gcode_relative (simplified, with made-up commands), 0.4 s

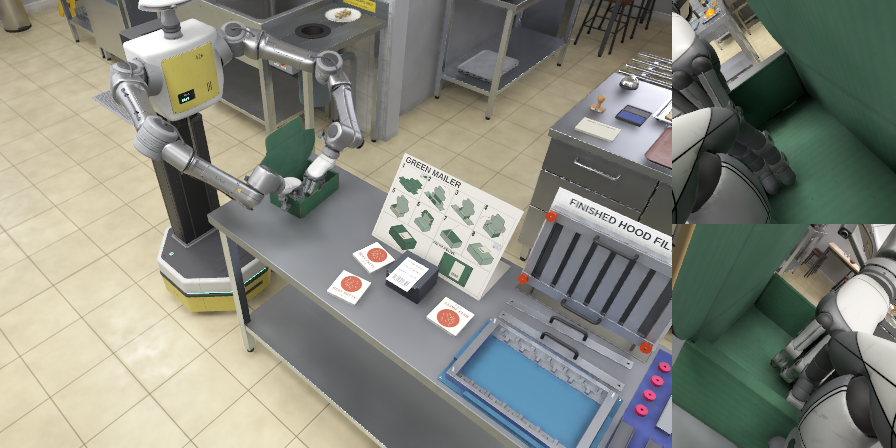R 655 -24 38, 5 10 -99, -8 99 10, 3, tips 17 32 122, 21 53 118, 7 50 66, -11 46 60. L 636 102 18, -7 0 -100, 0 100 0, 42, tips 14 -20 133, 24 -78 135, 6 -79 134, -11 -82 131. Base. Camera 1723 -946 1245, -50 54 -68, 73 68 -1

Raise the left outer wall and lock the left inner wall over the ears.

T1 G91 G1 X-0.9 Y0.3 Z-6.5 A-1.8 B-0.2 C0.2 S0.4
T2 G91 G1 X-0.5 Y-0.1 Z0.4 A0.0 B0.0 C0.0 S26.7
T2 M100 (index) 0.0 1.1 0.0
